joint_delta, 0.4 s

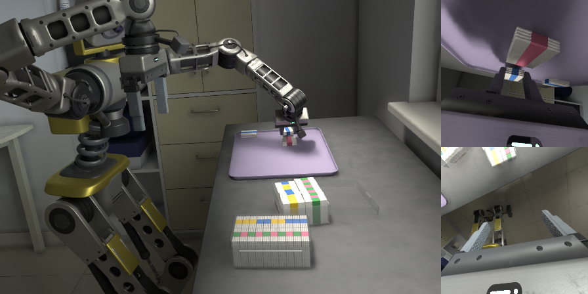R joints -6 113 33 114 -57 103 -144, 317 -342 308, 0 0 -100, 0 -100 0, 110. L joints 94 34 -128 69 -102 93 -38, 495 412 33, -18 69 -70, -97 -26 0, 37. Torso joints 365. Base. Camera 664 -1103 518, -26 91 -33, 97 24 -8

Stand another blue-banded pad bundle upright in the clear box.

L584534567584566541508499 B500500500
